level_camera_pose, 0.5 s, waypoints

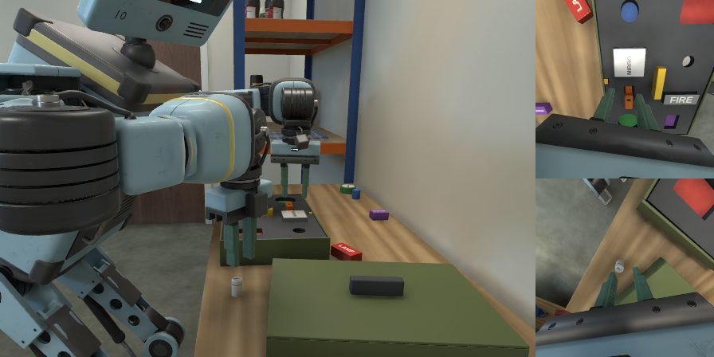R -42 271 583, 0 100 0, 62 -1 78, 28. L 67 239 863, 0 100 1, -99 0 16, 35. Base. Camera 341, 0 23 97, 100 -1 0
R490568396500600500562499578028 L517560466500600501401500516035 B500500500

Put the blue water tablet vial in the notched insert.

R488572394500600500563499577028 L536560491500600500402500481035
